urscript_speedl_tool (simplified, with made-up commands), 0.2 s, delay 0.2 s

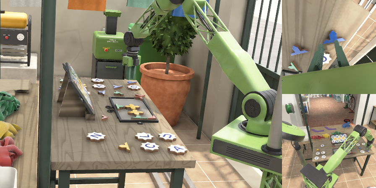R -2 664 2458, 0 100 -1, 63 1 78, 32. Base. Camera 699, 3 29 96, 100 -9 0

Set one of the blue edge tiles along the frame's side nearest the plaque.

speedl(in_tool([0.010, 0.012, 0.005, 0.01, 0.01, 0.02]), a=5)
rq_move(178)
set_base([0.000, 0.000, 0.00])
